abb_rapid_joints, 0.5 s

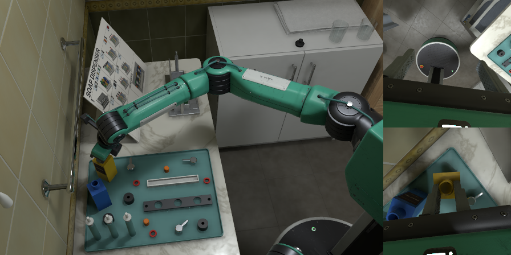R joints 74 67 -72 70 65 -80 61, 652 -681 130, 19 -30 -94, -84 -54 0, 23. L joints 104 13 -80 83 -77 105 -107, 578 -17 361, 0 0 -100, 0 -100 0, 110. Torso joints 632. Base. Camera 793 47 1175, -34 -50 -79, -83 56 0
T_ROB_R: MoveAbsJ [73.8,67.2,-72.5,70.3,65.3,-79.8,60.8], vmax, fine, tool0;
T_ROB_R: g_MoveTo 23.4;
T_ROB_L: MoveAbsJ [104.4,13.0,-79.8,83.3,-77.4,104.6,-106.8], vmax, fine, tool0;
T_ROB_L: g_MoveTo 110.0;
Set_torso [632.0];
Set_base [0.0,0.0,0.0];

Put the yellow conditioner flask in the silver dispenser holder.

T_ROB_R: MoveAbsJ [75.1,72.2,-70.6,76.3,67.8,-81.6,53.8], vmax, fine, tool0;
T_ROB_R: g_MoveTo 12.2;
T_ROB_L: MoveAbsJ [104.4,13.1,-79.8,83.6,-77.3,104.6,-106.6], vmax, fine, tool0;
